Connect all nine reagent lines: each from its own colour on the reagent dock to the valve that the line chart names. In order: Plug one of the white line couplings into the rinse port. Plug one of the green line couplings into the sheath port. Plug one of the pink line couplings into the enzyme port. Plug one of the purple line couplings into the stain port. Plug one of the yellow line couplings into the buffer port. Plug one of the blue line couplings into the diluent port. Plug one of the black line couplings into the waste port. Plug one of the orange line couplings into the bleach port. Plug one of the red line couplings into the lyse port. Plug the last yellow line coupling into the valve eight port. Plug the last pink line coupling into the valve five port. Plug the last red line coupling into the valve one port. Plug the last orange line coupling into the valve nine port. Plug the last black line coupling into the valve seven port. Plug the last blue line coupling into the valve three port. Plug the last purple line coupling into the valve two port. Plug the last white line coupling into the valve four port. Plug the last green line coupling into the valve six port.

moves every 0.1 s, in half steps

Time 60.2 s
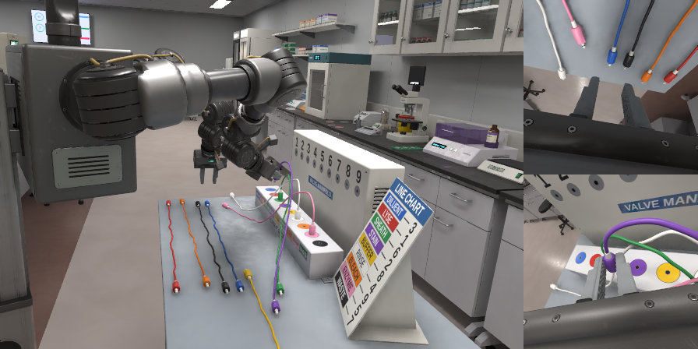C515 R515585573555547569568523430015e507507486 L455605614489590543403500477032e420507606

R521514494480494472500e499522504
R522518497482494473500e496522507
R522526503486494479500e500530506
R522536509490496486500e504542501
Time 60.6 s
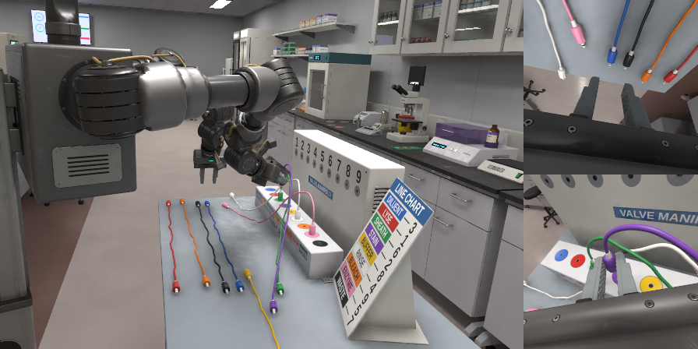C515 R520590573560545566573502432015e507512487 L455605614490590543403500477032e420506606

R521542513e501546496
R517542514499500497500e504546499
R511532512e500536500
R506520506e497520501
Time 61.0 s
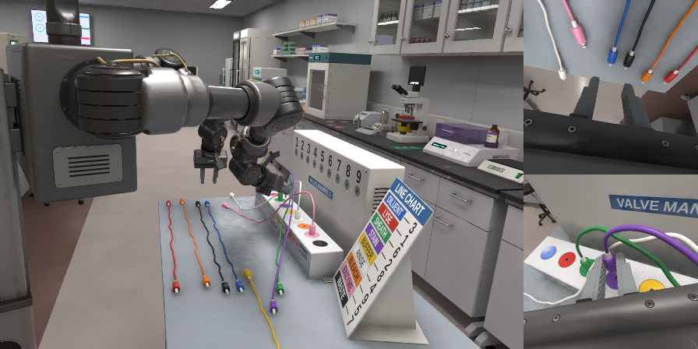C515 R523598576561545565573500432015e507522487 L455605614489590543403500477032e420506606

R503510503e497506503
hold
hold
hold
R498508499500498500500
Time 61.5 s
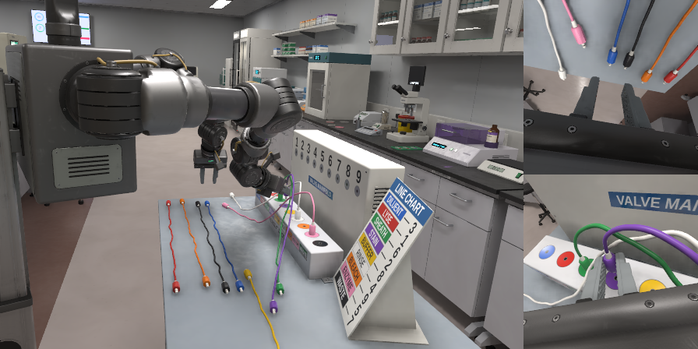C515 R523599576561545565573500432015e506522487 L455605614490590543403500477032e420507606

R498520499e506520494
R498528499e507530492
R503530499e499532496
R501530498e499526497
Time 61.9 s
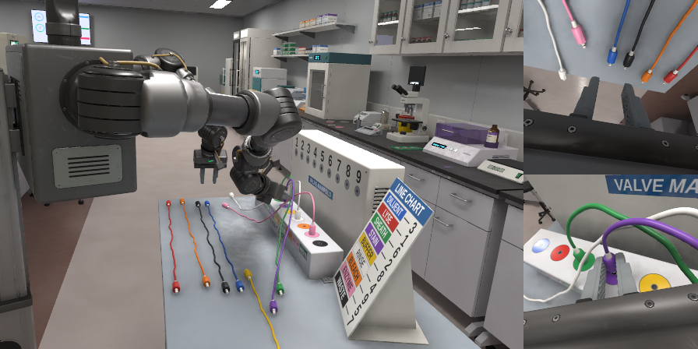C515 R523605576560545566574500432015e507528486 L455605614490590543403500477032e420507606

R498528499497498501500e499526496
R498534499494498504500e500530494
R498538499494500506500e500530494
R499542497491500508500e496524499 L503502503
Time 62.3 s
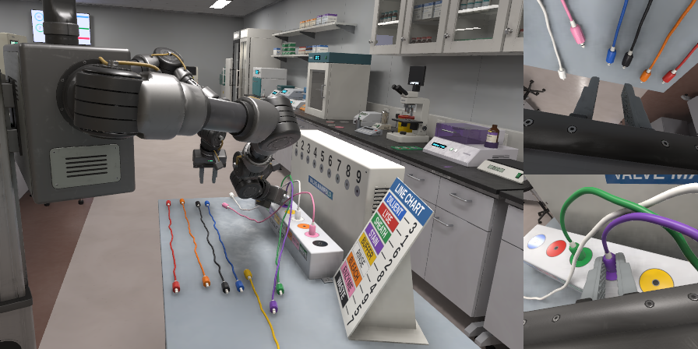C515 R523607576561545565573500432015e507532485 L454604614490589543403500477032e420507606

R498542499
hold
hold
hold
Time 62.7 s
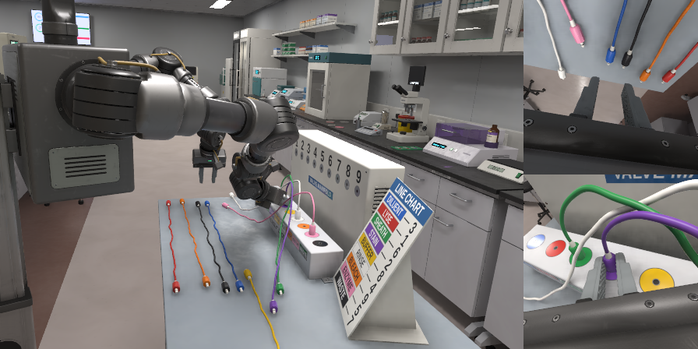C515 R523607576561545565573500432015e507533485 L454604614490589544403500477032e420507606

R499530497491498508500
R498520499494498506500
R500512500494498504500
R500504500497498503500
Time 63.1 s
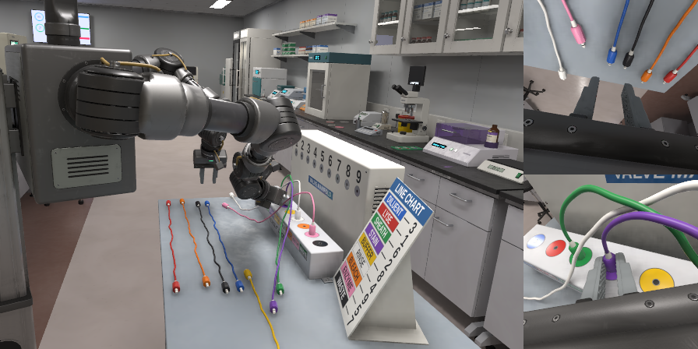C515 R523607576561545565573500432015e507533485 L455605614490590543403500477032e420507606

R500500500497498501500
R500496500
R500494500
hold
